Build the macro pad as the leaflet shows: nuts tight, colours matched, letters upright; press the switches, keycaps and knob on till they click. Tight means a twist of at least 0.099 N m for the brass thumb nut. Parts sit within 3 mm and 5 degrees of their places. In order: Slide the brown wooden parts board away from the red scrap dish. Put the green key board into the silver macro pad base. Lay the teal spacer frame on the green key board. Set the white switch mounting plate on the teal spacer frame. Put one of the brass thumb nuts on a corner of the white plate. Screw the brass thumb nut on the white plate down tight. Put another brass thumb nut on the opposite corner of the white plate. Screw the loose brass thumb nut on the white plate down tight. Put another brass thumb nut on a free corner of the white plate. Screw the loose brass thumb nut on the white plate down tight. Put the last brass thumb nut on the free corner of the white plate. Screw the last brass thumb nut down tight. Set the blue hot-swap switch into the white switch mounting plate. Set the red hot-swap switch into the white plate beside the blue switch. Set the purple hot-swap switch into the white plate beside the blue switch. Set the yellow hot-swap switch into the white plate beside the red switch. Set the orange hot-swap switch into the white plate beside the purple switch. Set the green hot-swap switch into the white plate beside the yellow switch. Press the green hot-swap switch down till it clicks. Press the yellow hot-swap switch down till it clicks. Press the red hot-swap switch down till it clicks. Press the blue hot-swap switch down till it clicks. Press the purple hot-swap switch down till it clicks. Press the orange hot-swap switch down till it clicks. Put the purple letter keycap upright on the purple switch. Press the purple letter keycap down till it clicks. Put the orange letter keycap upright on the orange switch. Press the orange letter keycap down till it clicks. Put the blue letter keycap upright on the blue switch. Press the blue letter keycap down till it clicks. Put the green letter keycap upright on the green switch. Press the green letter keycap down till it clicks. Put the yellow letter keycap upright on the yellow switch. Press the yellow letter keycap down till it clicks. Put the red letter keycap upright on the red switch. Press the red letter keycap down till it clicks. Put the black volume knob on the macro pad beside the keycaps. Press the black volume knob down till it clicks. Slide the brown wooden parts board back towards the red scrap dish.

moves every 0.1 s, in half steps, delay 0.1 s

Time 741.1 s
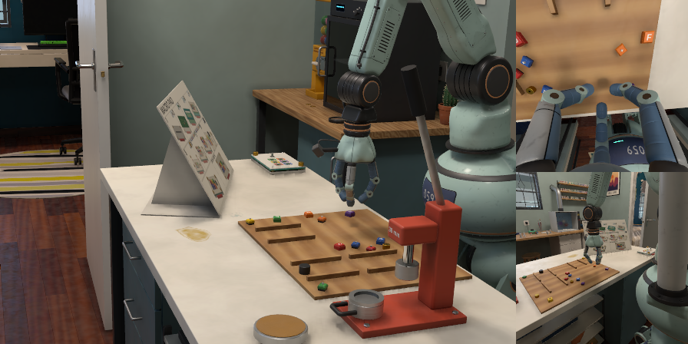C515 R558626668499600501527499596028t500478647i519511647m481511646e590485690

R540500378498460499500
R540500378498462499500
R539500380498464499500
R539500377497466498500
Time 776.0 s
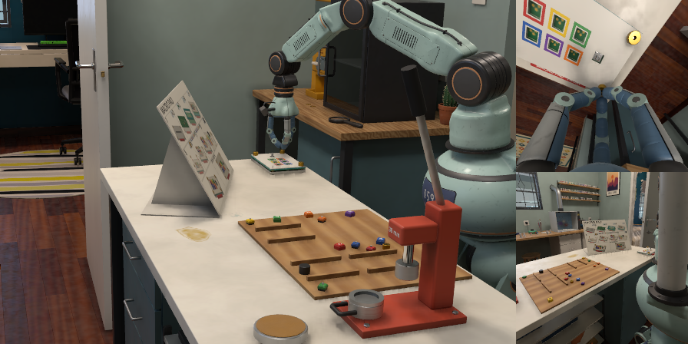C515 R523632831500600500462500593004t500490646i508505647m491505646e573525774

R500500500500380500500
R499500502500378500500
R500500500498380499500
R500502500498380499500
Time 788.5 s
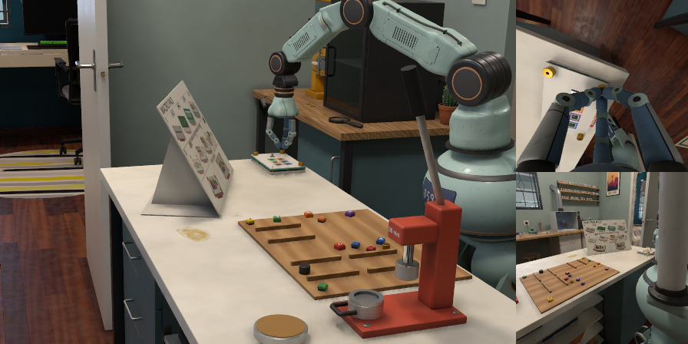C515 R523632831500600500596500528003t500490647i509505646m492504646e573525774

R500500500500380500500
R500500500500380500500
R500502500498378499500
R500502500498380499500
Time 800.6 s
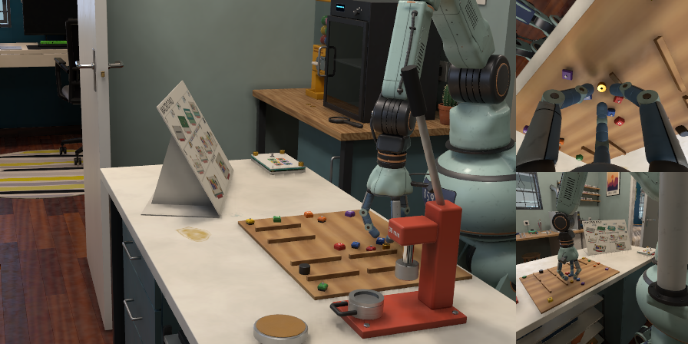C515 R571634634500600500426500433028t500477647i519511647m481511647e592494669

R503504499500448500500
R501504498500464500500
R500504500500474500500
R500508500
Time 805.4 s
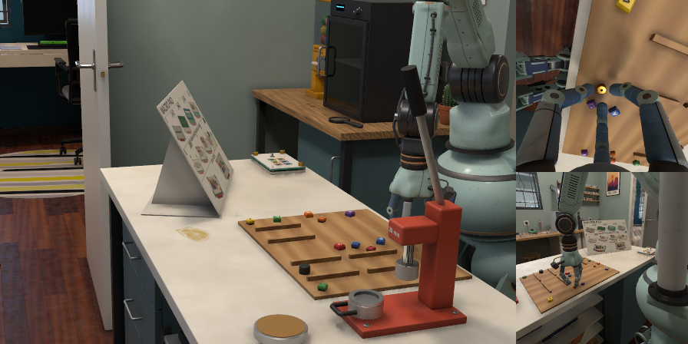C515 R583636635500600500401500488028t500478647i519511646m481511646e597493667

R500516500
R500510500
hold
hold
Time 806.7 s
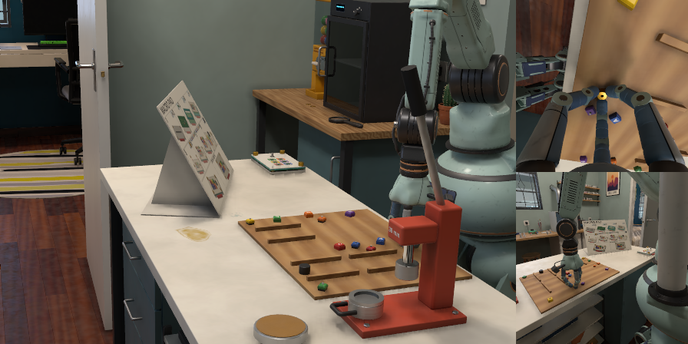C515 R583639635500600500401500487013t500486648i513507647m488507647e596495665

R500502500t500509495i489494493m511494493
hold
hold
hold
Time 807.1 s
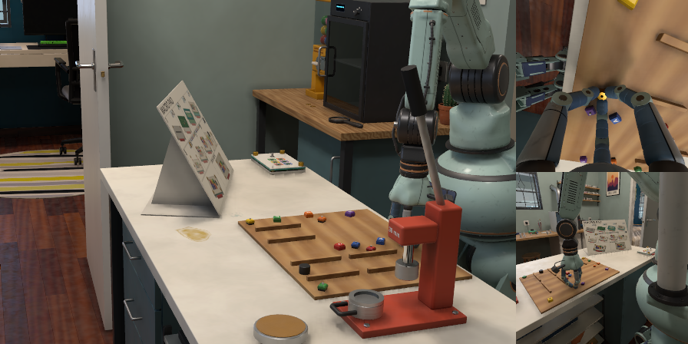C515 R583639635500600500401500488010t500487646i512507646m489507646e595495665

R500494500
R499486502
R500468504
R495454511500496500500
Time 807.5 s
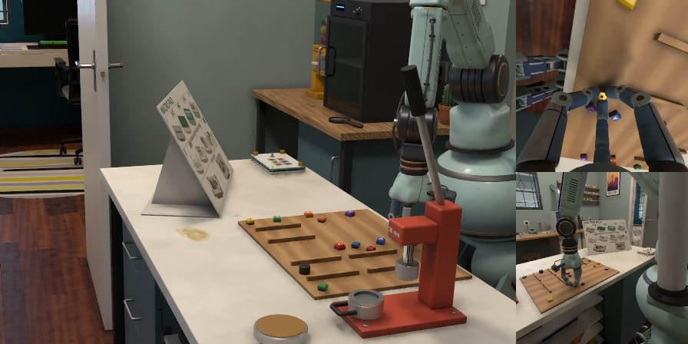C515 R583637636500600500401500488010t500487646i512507646m489507646e596494666

R481452540500486500500
R467462574500478500500
R456476598500472500500
R451490609500466500500
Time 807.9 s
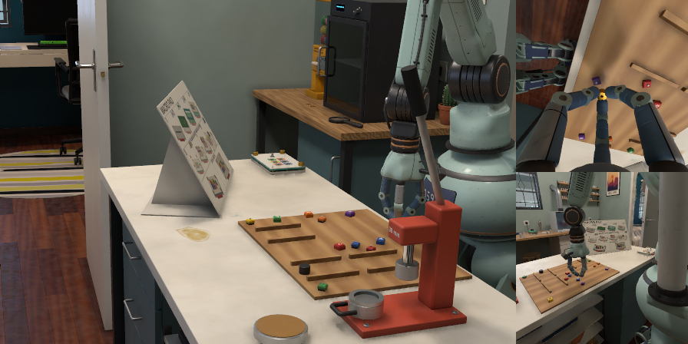C515 R578628647500600500403500476010t500487646i512507646m489507646e598487676

R450498615500458500500
R450500615502456501500
R448498614502452501500m509493495
R448498614503450499500
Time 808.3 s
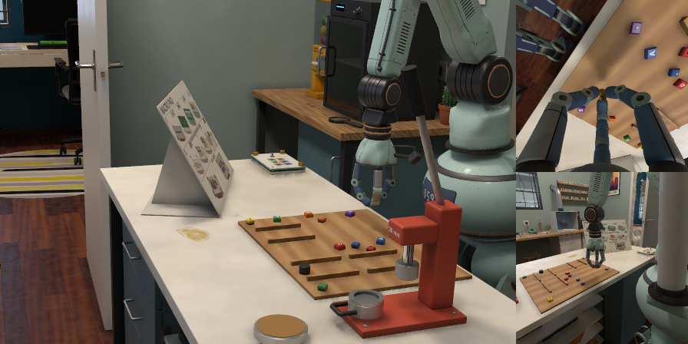C515 R567627671500600499415499447010t500487646i512507646m489507646e593483690

R447498616503448499500
R448500614502446501500
R447500616502444501500
R448498614502444501500
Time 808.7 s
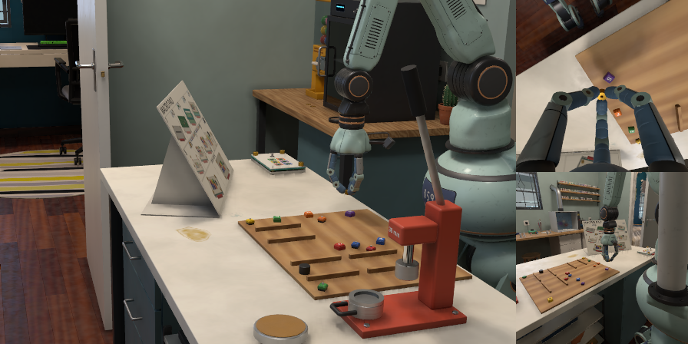C515 R556627696500600499442499418010t500487646i511507646m488506646e588483702

R450498615502444501500i491493495m510494494
R449500617502442501500
R448500614502442501500
R447500616502444501500
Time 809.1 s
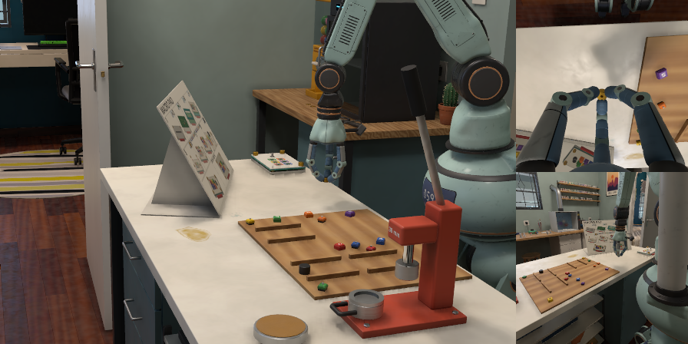C515 R545626721500600499481499402010t500487646i512506646m489507646e583485714

R447500616502446501500
R447500616502446501500
R446500617502448501500
R446500617502452501500
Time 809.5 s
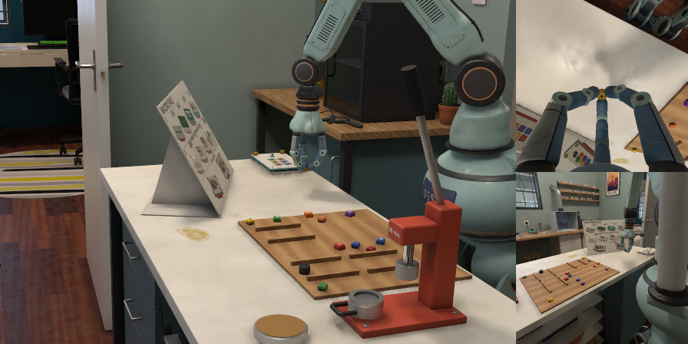C515 R534626746500600499521499402010t500487647i512506646m489507646e578490727

R446498617502454501500
R448498614502458501500
R452500607502464501500
R458502594502470501500
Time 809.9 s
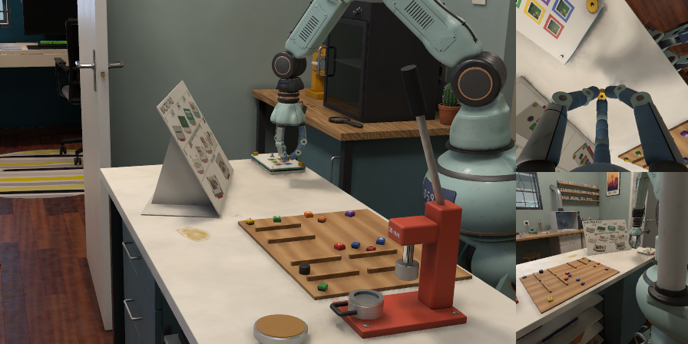C515 R522626771500600499552499415010t500487647i512506646m489507646e573497740

R465508577502478501500
R473516561502484501500
R482524539502490501500
R492526516502496501500
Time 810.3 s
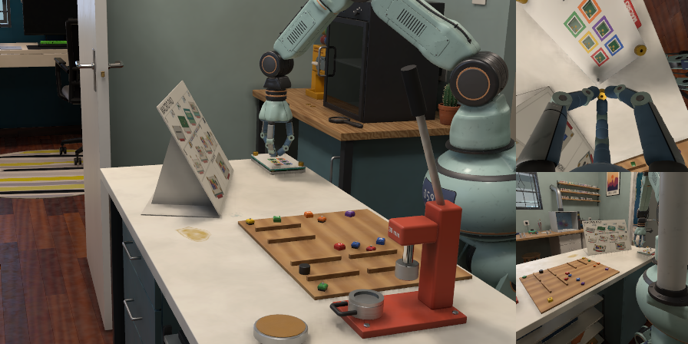C515 R515628787500600499565499424010t500487647i512506646m489507646e569506749

R498516503
hold
R500500500502500501500
hold
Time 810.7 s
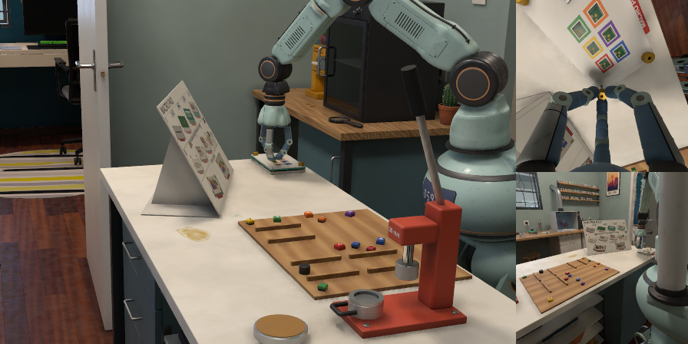C515 R515631788500600500566500425010t500487647i512506646m489507646e567509751

hold
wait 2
R499508497
R499516497
R498516499
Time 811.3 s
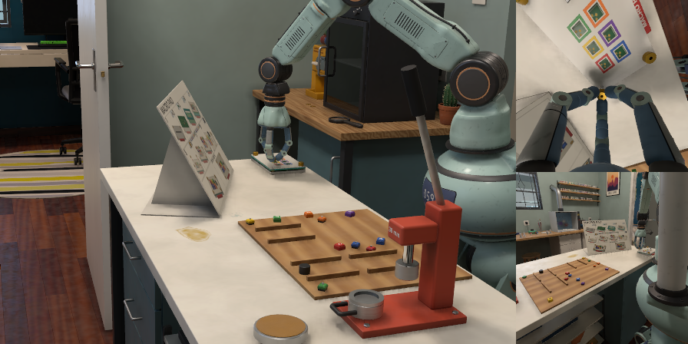C515 R515632788500600500566500425010t500487647i512506646m489507646e567510751

R500514500i490495495m509493495
R500512500
R500508500
R500504500
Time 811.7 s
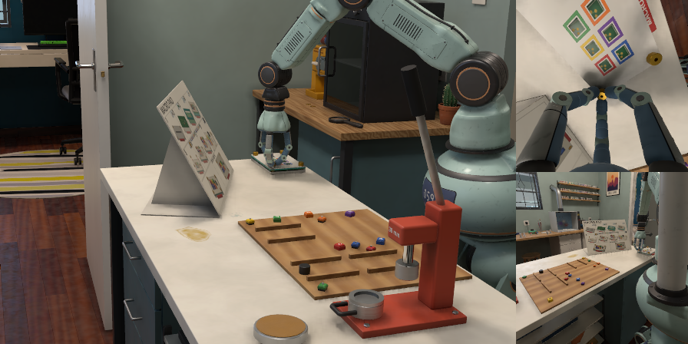C515 R515635788500600500566500425010t500487646i512507646m488506646e566511751

R500504500500508500500
R500504500500550500500
R500502500500594500500
R500502500500616500500
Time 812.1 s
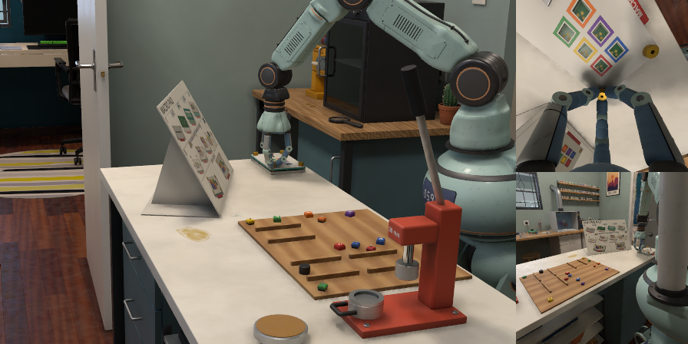C515 R515635788500600500545500411010t500487646i512507646m489507646e566512752

R500504500500622500500
R500502500500622500500
R500502500500620500500
R500504500501618498500
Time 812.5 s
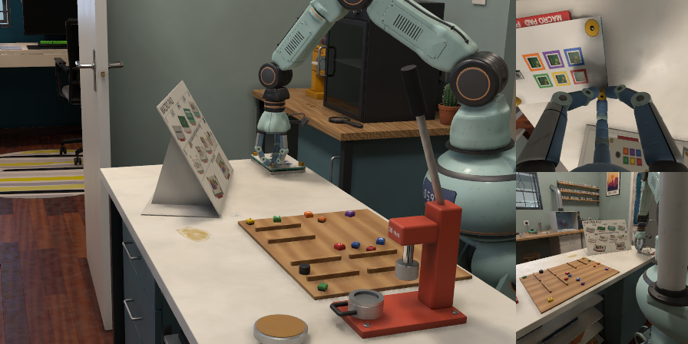C515 R515635788499600500458500409010t500487646i512507646m489507646e566512752

R500502500501620498500
R500502500500620500500
R502502501500620500500
R502502501500620500500
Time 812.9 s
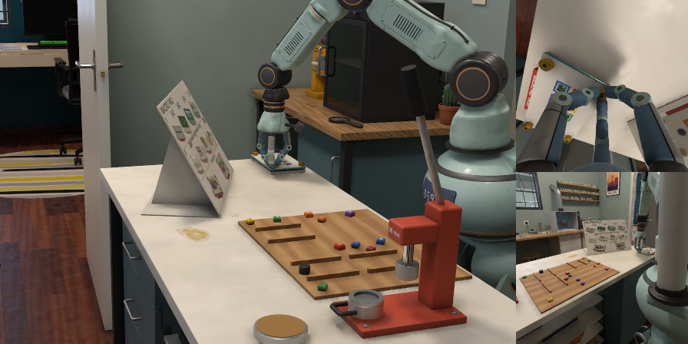C515 R515635788500600500403500476010t500487646i512507646m489507646e566512752

R502504501500620500500
R502502501500620500500
R502502501500618500500
R500502500500622500500
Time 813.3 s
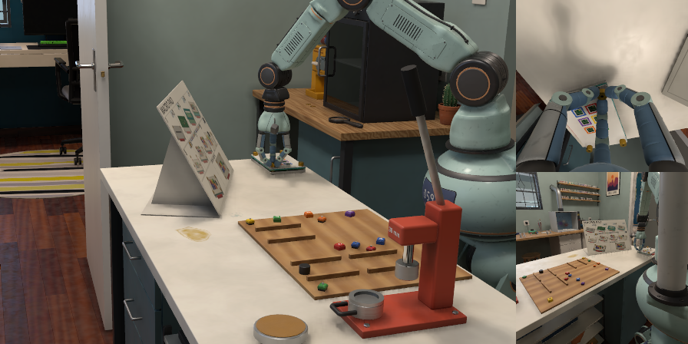C515 R515635788500600500420500560010t500487646i512507646m489507646e566512752

R500502500500622500500
R502502501500620500500
R502502501501620498500
R501502498501620498500
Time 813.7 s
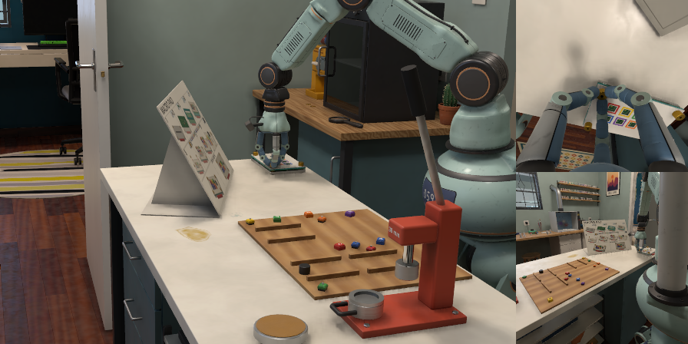C515 R515635788500600500499500600010t500487646i512507646m489507646e566512752

R501502498502620501500
R500502500502622501500
R500502500500620500500
R500502500500620500500
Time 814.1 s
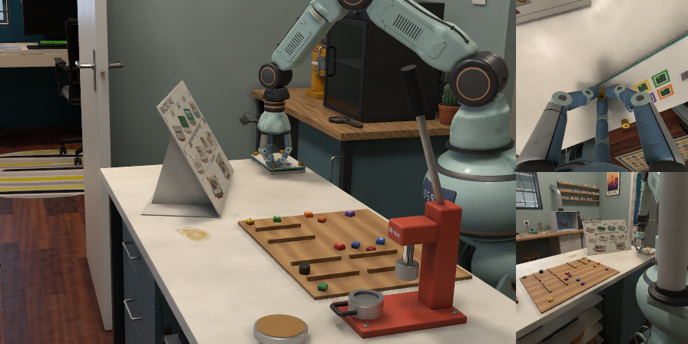C515 R515636788500600500577500564010t500487646i512507646m489507646e566512752

R500502500501620498500i491494495m508492495
R500502500501618498500
R500502500500610500500
R500502500500570500500
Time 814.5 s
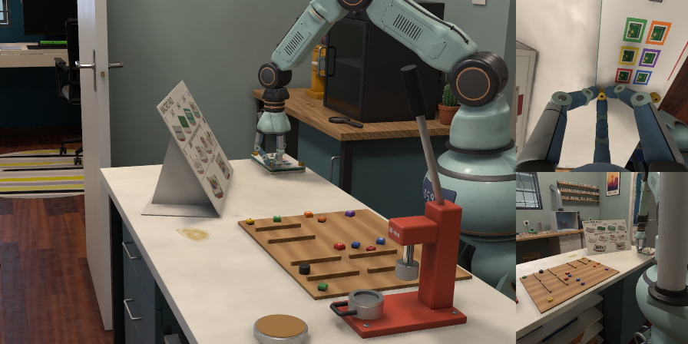C515 R515636788500600500598500480010t500487646i512506646m489506646e566512752

R500502500500526500500
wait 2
Rt500507497i493496496m506494496
Rt500502499i497499499m502498499
Rt500499500i501501500m499501500
Rt500497500i503502500m497501500
Rt500496500i504502500m496502500
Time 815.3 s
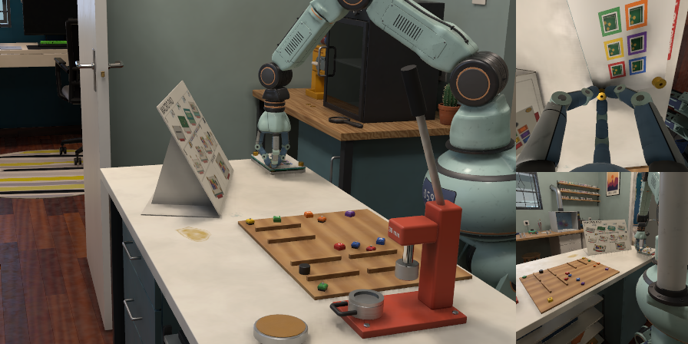C515 R515636788500600500591500459012t500486647i512507646m488507646e566512752

hold
hold
Rt500499500m499501500
R500498500
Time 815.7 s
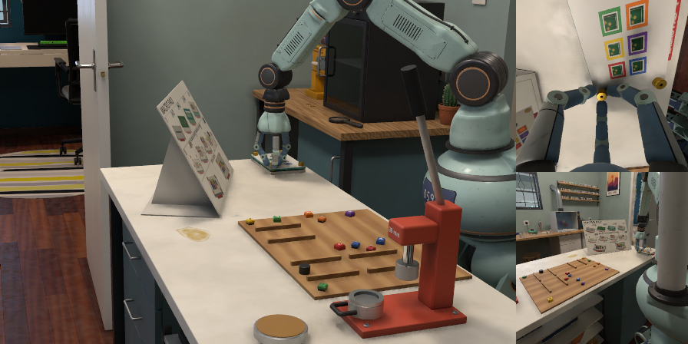C515 R515636788500600500591500459020t500482647i516509646m484509646e566512752

R500486500i500501500
R499474502500492500500
R499476502500450500500
R500488500500404500500t500505500i496498500m504498500
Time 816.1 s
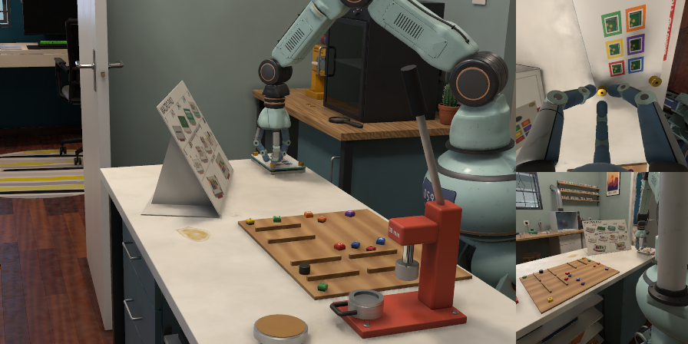C515 R515632788500600500594500466021t500481647i516509646m484509646e567510751

R500496500500382500500
R500498500500380500500t500505500i496497500
R500500500500378500500t500505500i496497500m504498500
R500500500500380500500i496497500m504498500
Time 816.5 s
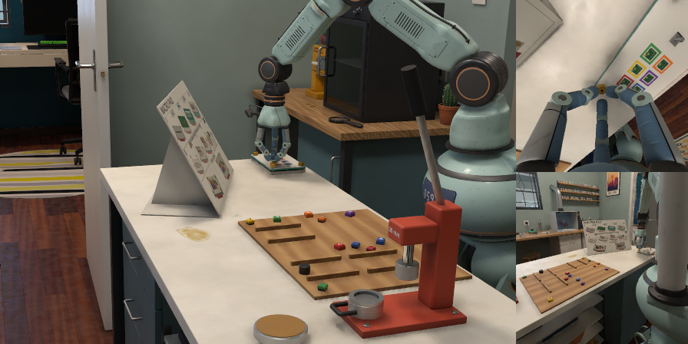C515 R515631788500600500588500548012t500487647i512507647m488507646e567509751

R500502500498378499500t500504498i495497498m504497498
R500500500498382499500t500510495i487493493m513492493
R500500500499380502500t500500501i499500500m501499500
R500500500499378502500t500498502
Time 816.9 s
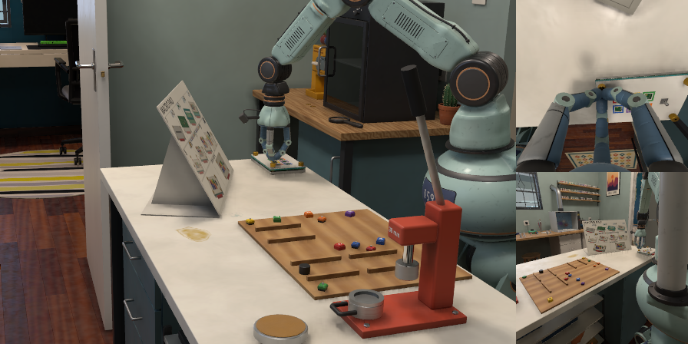C515 R515631788500600500516500599000t500493645i506504645m493504644e567510751

R500502500500382500500t500498501m498501502
R500502500498380499500
R500500500498380499500
R500500500500380500500
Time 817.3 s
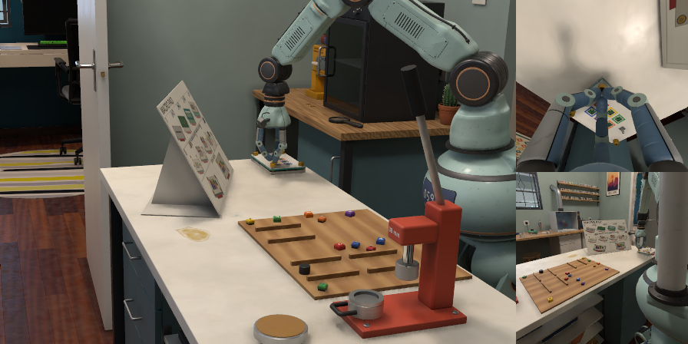C515 R515632788500600500433500574003t500490646i508505646m491505647e567510751

R500500500500382500500
R500500500500380500500
R500500500500382500500
R500502500498380499500
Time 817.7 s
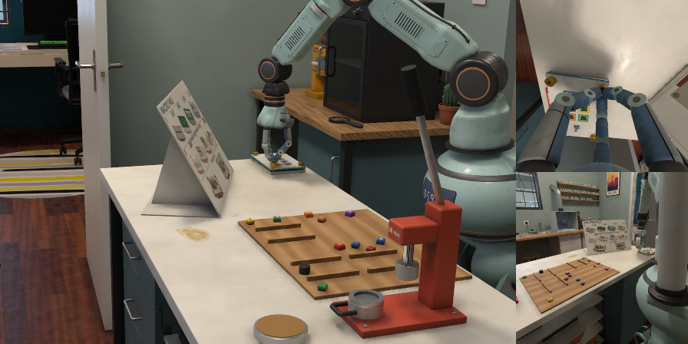C515 R515632788500600500400500494004t500490646i508505646m491505647e567510751

R500502500498380499500
R500500500500380500500
R500500500499380502500
R500500500500378500500
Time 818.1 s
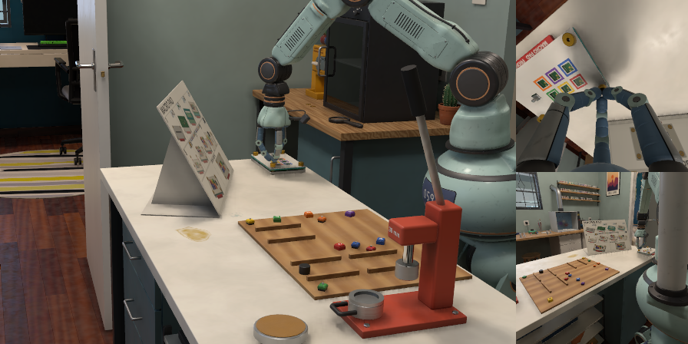C515 R515632788500600500443500418004t500490646i508505646m491505647e567510751

R500500500500382500500
R500500500500380500500
R500500500500380500500
R500502500500390500500
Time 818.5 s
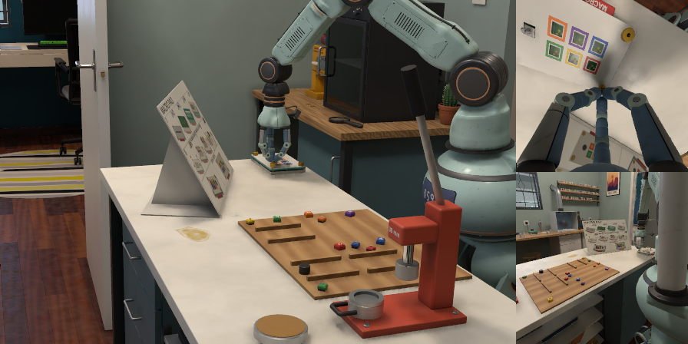C515 R515632788500600500529500404004t500490646i508505646m491505647e567510751

R500502500500432500500
R500500500500476500500
hold
hold
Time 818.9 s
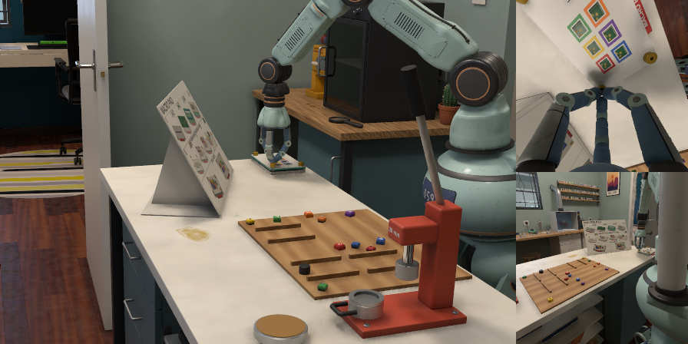C515 R515632788500600500566500425004t500490646i508505646m491505647e567510751

R500512500
R500522500500508500500
R500516500500550500500
R502510501500596500500
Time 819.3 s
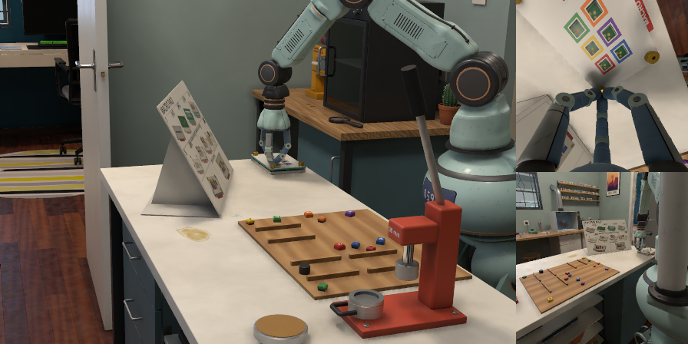C515 R515634788500600500560500420003t500490646i509505646m492505646e566511751

R502510501500616500500
R500510500500620500500i500501501
R500510500500620500500
R500510500501622498500
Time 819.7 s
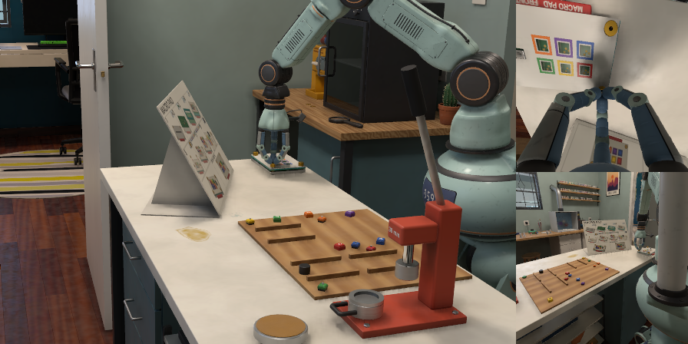C515 R515634788499600500481500402003t500490646i509504646m492505646e567511751

R502510501501624498500
R502512501500622500500t500499501
R502512501500620500500i500502501m499500501
R502510501500624500500
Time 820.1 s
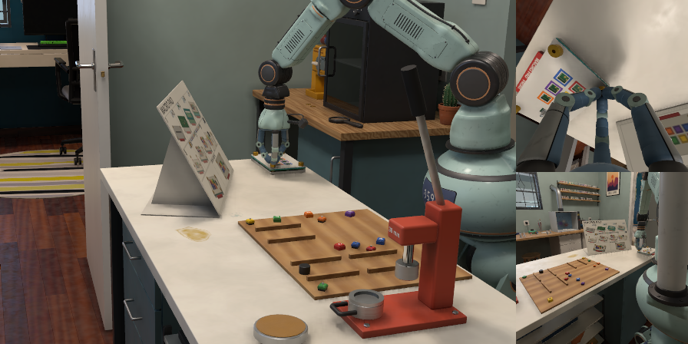C515 R515634788499600500411500454003t500490647i509504646m492505646e567511751

R500512500498624499500
R500512500498622499500
R502512501501622498500m499500501
R502512501501622498500i501503502
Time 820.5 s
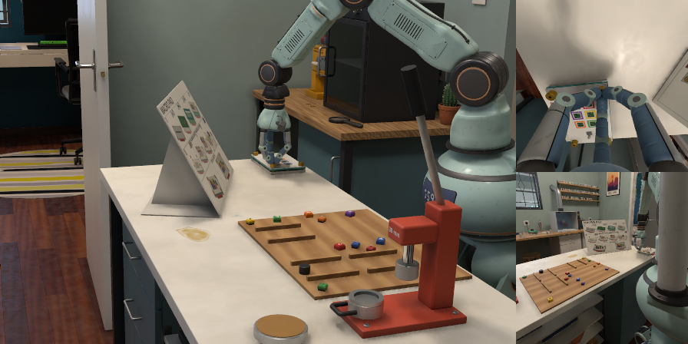C515 R515634788500600500409500541003t500490647i509504646m492505646e566511751

R500512500500622500500
R502512501500622500500t500499500
R503512499500620500500
R501512498500622500500
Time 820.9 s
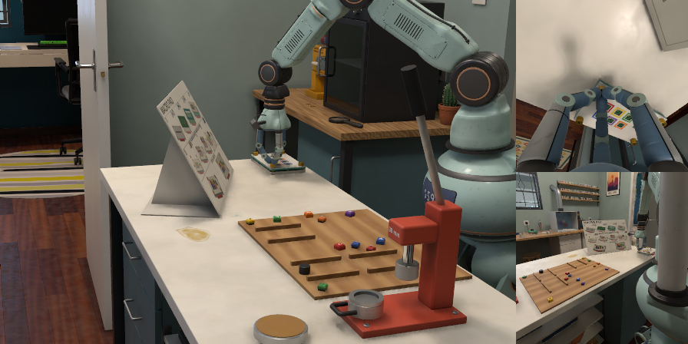C515 R515634788500600500475500597003t500490647i508504646m492505647e566511751

R500512500500622500500i501504502
R500512500498622499500
R500512500498622499500
R501512498501622498500i502504502
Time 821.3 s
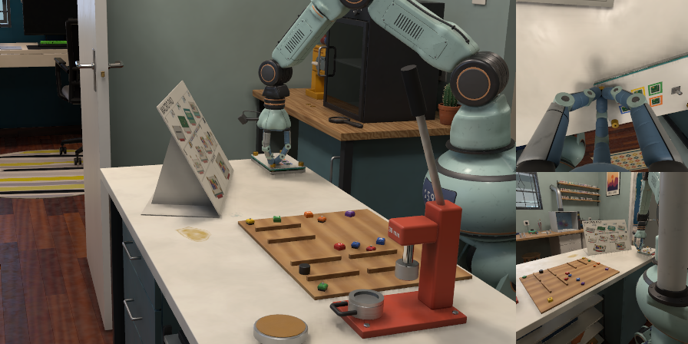C515 R515634788499600500560501580004t500490647i508504646m491505647e567511752

R501512498501622498500
R501512498500620500500
R500512500500620500500t500501500i502505501
R500512500500614500500i503505502
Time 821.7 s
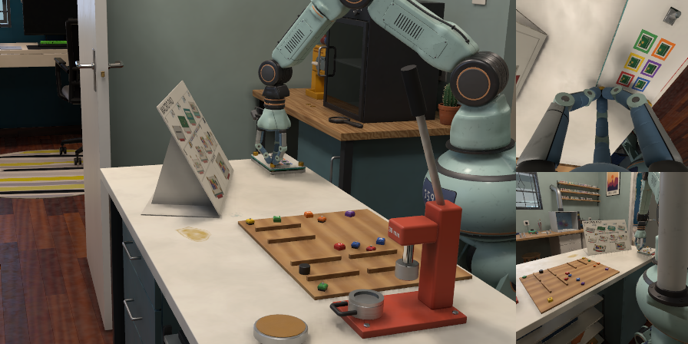C515 R515634788500600500600500502004t500489647i508504647m491505647e567511751

R500512500500572500500
hold
hold
hold
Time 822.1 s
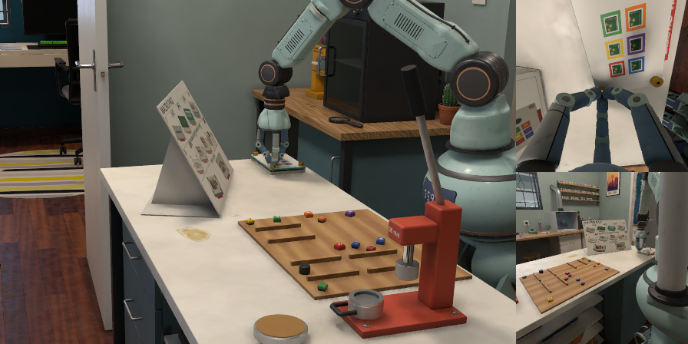C515 R515634788499600500592501460004t500490647i508505646m492506647e567511751

R500498500t500499500
R500486500500494500500
R500486500500452500500i501500500
R503494499500406500500i499497499m500500499
R500500500500386500500m501500499
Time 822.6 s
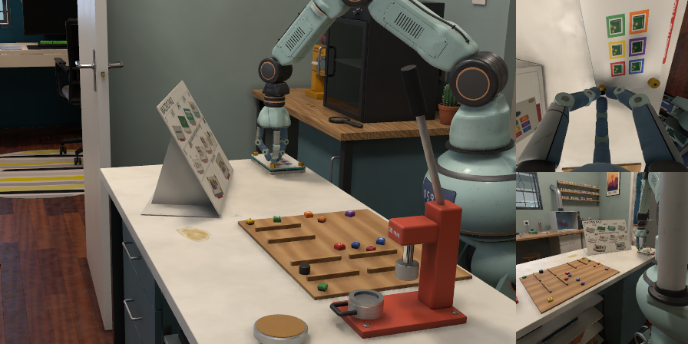C515 R515632788500600500597500475007t500489647i510509648m491505647e567510751

R499500502500380500500t500501500
R500500500498382499500i499499499
R500500500498380499500i499499499
R500500500500378500500
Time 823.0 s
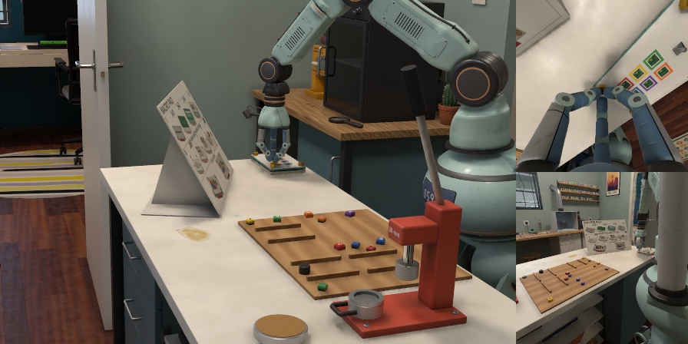C515 R515632788500600500582500558005t500490647i509506647m491505647e567510751

R500502500499382502500
R500500500499380502500
R500500500500380500500
R500500500500378500500
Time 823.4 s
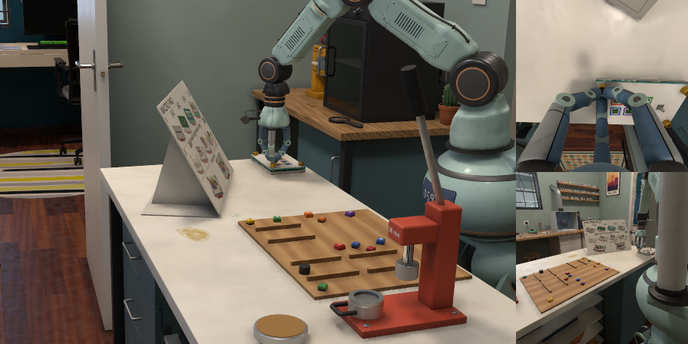C515 R515632788500600500506500600004t500490647i509505647m491505647e567510751

R500502500498380499500
R502502501498380499500
R500500500500378500500
R500500500500378500500
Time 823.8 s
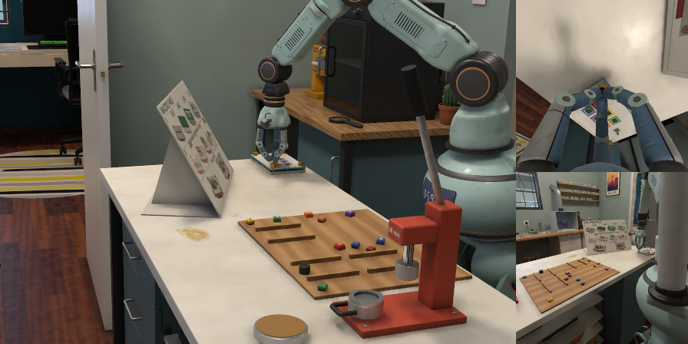C515 R515632788500600500426500567004t500490647i509505647m491505647e567510751

R500500500500378500500
R500500500500382500500
R500500500498382499500
R500502500498380499500
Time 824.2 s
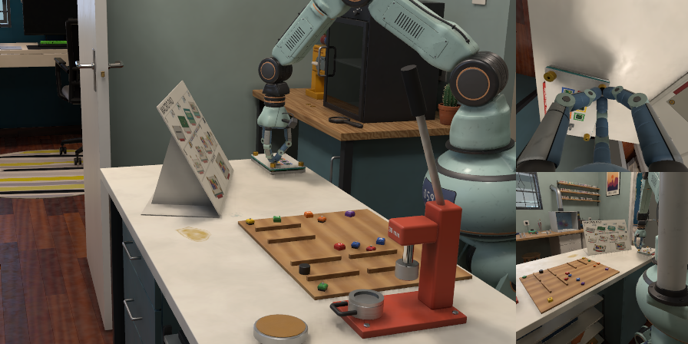C515 R515632788500600500402500483004t500490647i509505647m491505647e567510751

R500502500500380500500
R500500500500380500500
R500500500500382500500
R500500500500380500500
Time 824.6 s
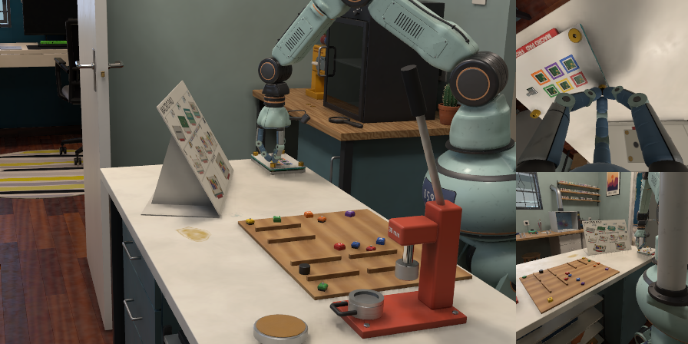C515 R515632788500600500452500412004t500490647i509505647m491505647e567510751

R500500500500380500500
R500500500498382499500
R500502500498388499500
R500502500499430502500
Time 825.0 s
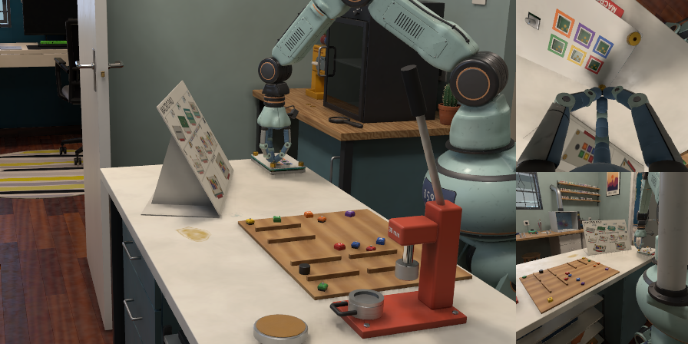C515 R515632788500600500539500408004t500490647i509505647m491505647e567510751

R500500500499474502500
R500498500500496500500
R500500500
R500502500
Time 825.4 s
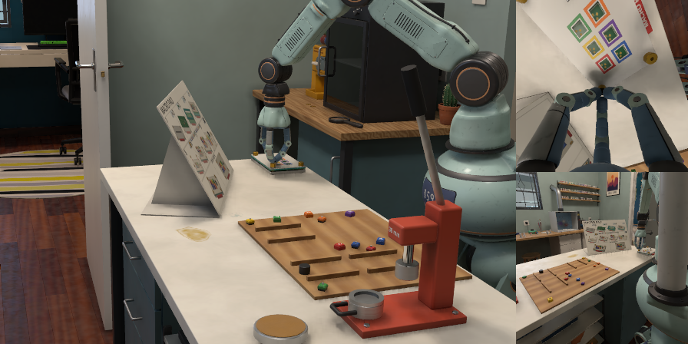C515 R515632788500600500566500425004t500490647i509505647m491505647e567510751

R500512500
R500520500500508500500
R500516500500550500500
R502510501500596500500
